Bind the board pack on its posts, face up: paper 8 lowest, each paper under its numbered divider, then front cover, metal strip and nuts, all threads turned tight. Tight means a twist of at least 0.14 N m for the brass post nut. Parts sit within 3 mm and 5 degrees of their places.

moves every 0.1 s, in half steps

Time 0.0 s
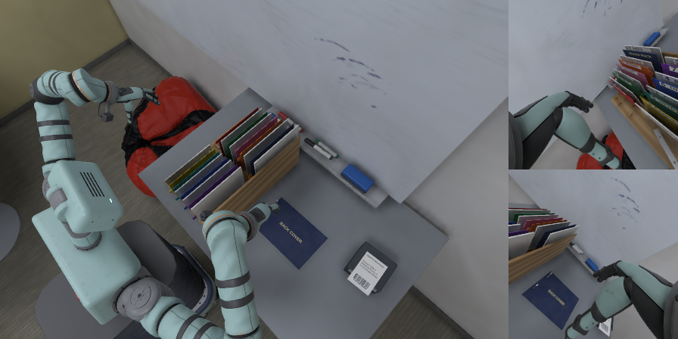C563 R490691308500600500571500571081t513490603i518589604m503590605e481685227 L402679391500600500429500429080t513510603i518411604m503410605e326669405

R498496499 L498498499
R497492497 L497492497
R494478498501500498500e497484500 L494478495501500498500e489476491
R493462496e493464496 L492464493e482456484
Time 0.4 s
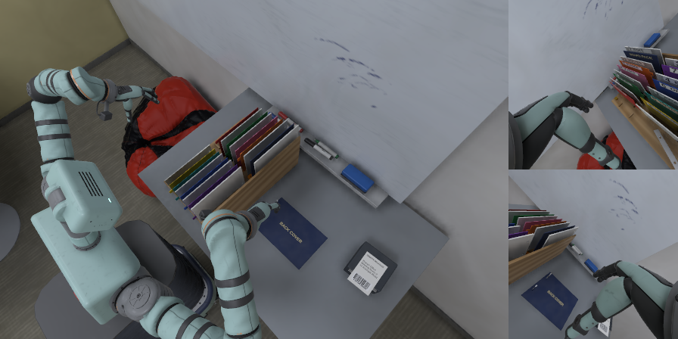C563 R490688308500600500571500570081t513490603i518589604m503590605e480684227 L402676391500600501429501430080t513510603i518411604m503410605e325667404

R492450493e493452496 L491450495e483446483
R494446495e494452500 L493446496e489444482
R498450499e493452502 L498450499e492448485
R500458503e494456500 L502458501e494456489
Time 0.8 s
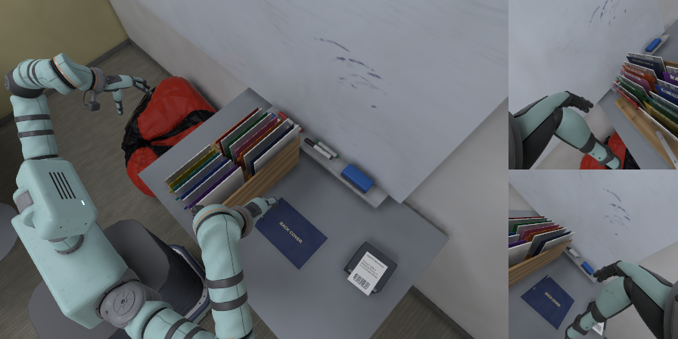C563 R489677306500600501571499571081t513490603i518589604m503590605e478672226 L400665390500600501429501430080t513510603i518411604m503410605e321654400

R500460503501500498500e493458499 L500460500e494458489
R500466500e494462498 L497466500501500498500e494462492
R497464497e494460498 L497466500e494462492
R497460497500500500500e493458499 L498460499e495458490
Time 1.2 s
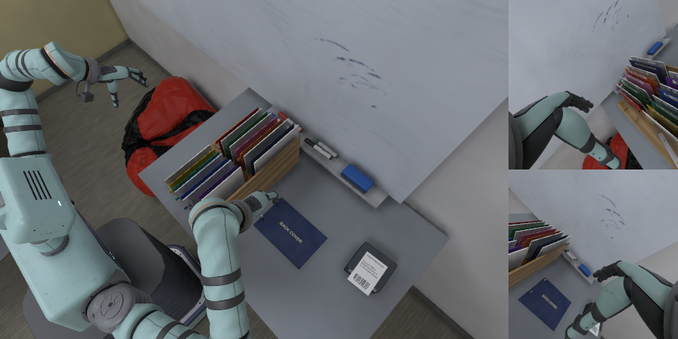C563 R489669307501600501571499571081t513490603i518589604m503590605e476663225 L401657390501600501429501430080t513510603i518411604m503410605e319645397

R497464500e494460500 L498464499e497460492
R499464502e496460502 L499464502e497460492
R500462500e494458500 L499462502e497458492
R500460500e494456500 L500462500499500502500e499458492
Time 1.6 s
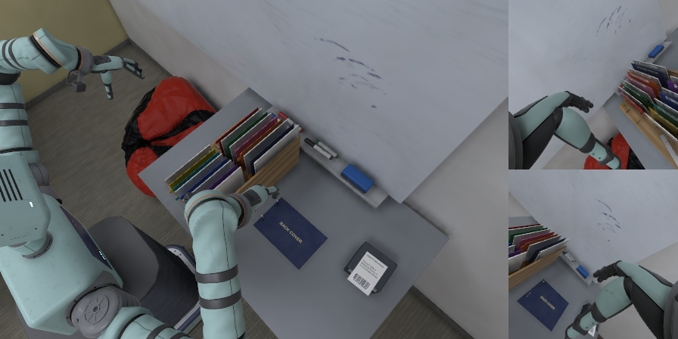C563 R490661307501600501571499571081t513490603i518589604m503590605e475654225 L401649390501600501429501430080t513510603i518411604m503410605e318635395

R499462502500500500500e493456502 L500462500e499458492
R500472503e494460500 L500470503e497464495
R502482501500500500500e496470499 L500484503e497472497
R500494500499500502500e498486499
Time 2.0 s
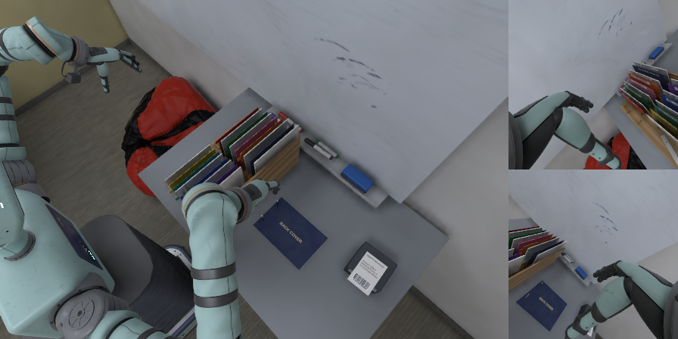C563 R490656307500600500571500571081t513490603i518589604m503590605e473645224 L401644391500600500429500430080t513510603i518411604m503410605e317627393

R499500502
L500498500
hold
hold
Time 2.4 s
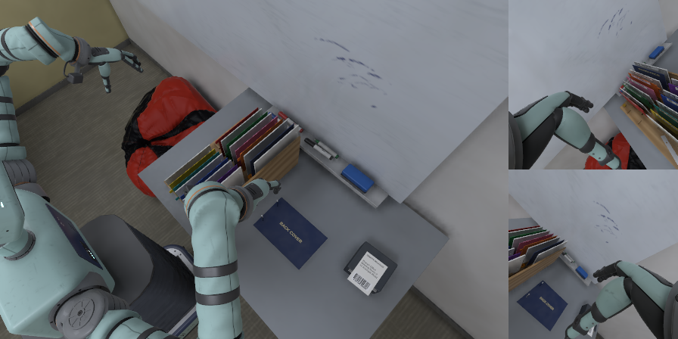C563 R491657308499600500571501571081t513490603i518589604m503590605e473645224 L402645391500600500429500430080t513510603i518411604m503410605e317627394

B501497500
B504487500
B508473499
B511460499
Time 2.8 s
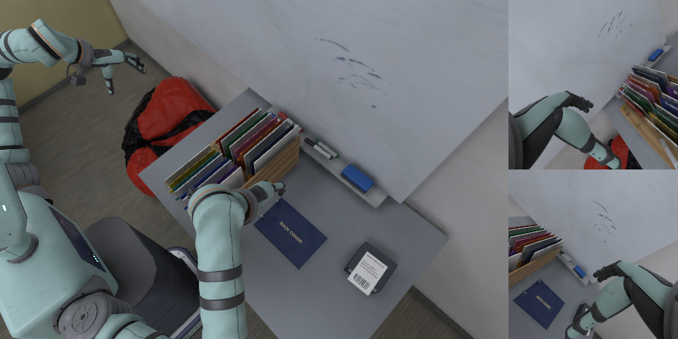C563 R495656305500600499571500570081t513490603i518589604m503590605e479645221 L407645388501600500429501430080t513510603i518411604m503410605e323627391

B513453499
B514451499
B512457499
L485496505498500499500 B509469499
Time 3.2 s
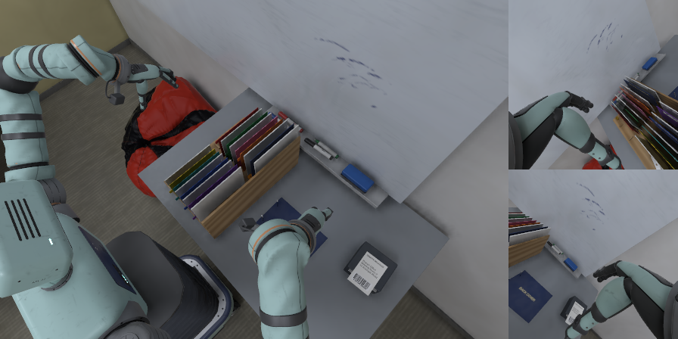C563 R517658292499600500571501570081t513490603i518589604m503590605e497645210 L428645376499600501429500430080t513510603i518411604m503410605e342627380

B505485499
hold
hold
hold
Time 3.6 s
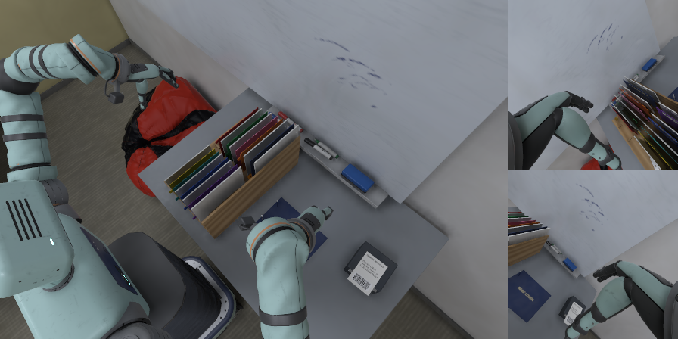C563 R516656293500600500571500570081t513490603i518589604m503590605e501644209 L428645376501600500429500430080t513510603i518411604m503410605e344627379

hold
hold
hold
hold
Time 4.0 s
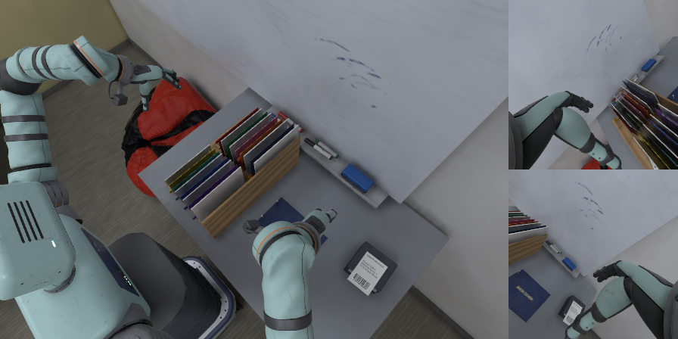C563 R519657291499600500571501570081t513490603i518589604m503590605e500645208 L431645375500600500429500430080t513510603i518411604m503410605e345627378

hold
hold
R495498503
R495508506502496504500
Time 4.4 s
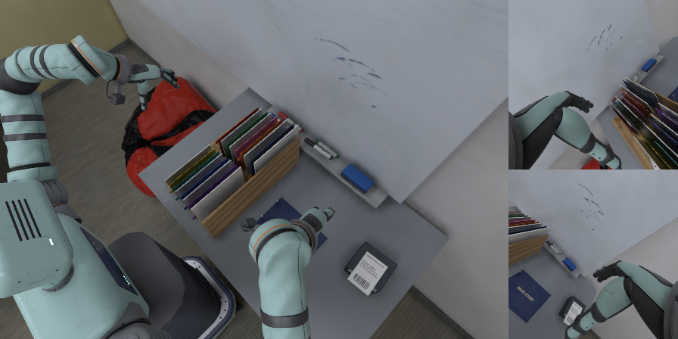C563 R517657292499600500571501571081t513490603i518589604m503590605e500645208 L429645375500600500429500430080t513510603i518411604m503410605e345627378

R487522515502492510500
R476534527504488514500e505506507
R463546536506486521500e505506507
R448556545509484529500e508512509
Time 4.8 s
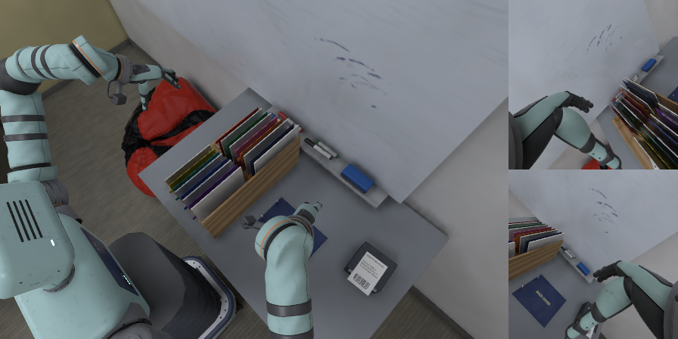C563 R513665298488599502565506576081t513490603i518589604m503590605e502646210 L430645375500600500429500430080t513510603i518411604m503410605e345627378

R435562550514482539500e511520515
R421566553517484550500e511522512
R412564555521490561500e511522515 L498498499
R403552556523498571500e512528516
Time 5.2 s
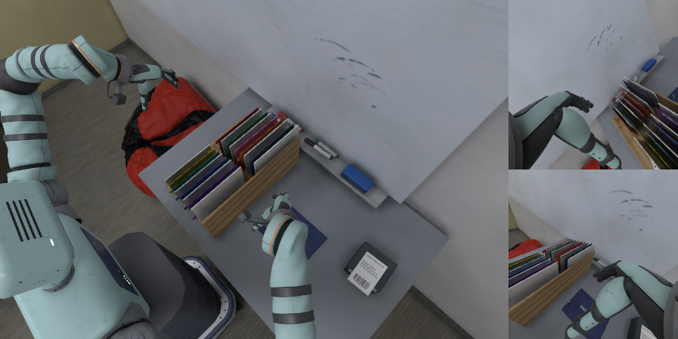C563 R492680312447584512550519585081t513490603i518589604m503590605e504650213 L430645375500600500429500430080t513510603i518411604m503410605e345627378

R400538556522510581500e513530519
R407524557522520591500e513534519
R426514557521532598500e514540517
R453514554511546603500e511542521
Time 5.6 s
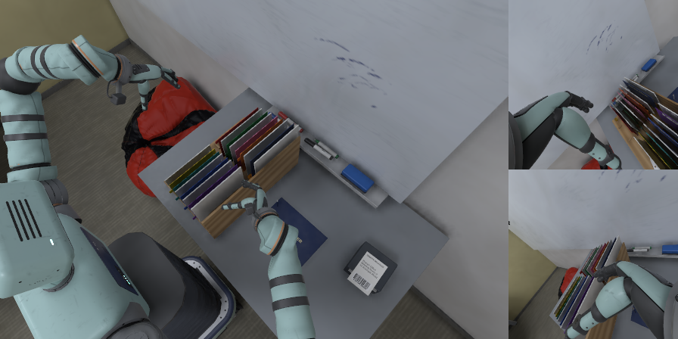C563 R474684324413538531545536582081t513490603i518589604m503590605e506657217 L430645375500600500429500430080t513510603i518411604m503410605e345627378

R483522549501558605500e510542516
R513542543493568605500e508546518
R538572533483578602500
R553600515472584593500
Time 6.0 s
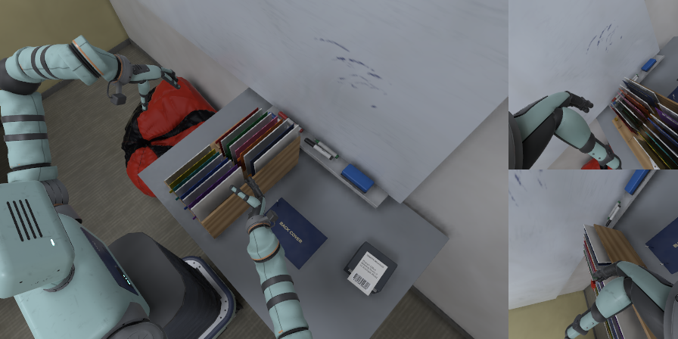C563 R479695336444473578534578552081t513490603i518589604m503590605e508667220 L430645375500600500429500430080t513510603i518411604m503410605e345627378

R555616495467584583500
R549622477464582572500
R540616463463580561500
R528608453464574551500
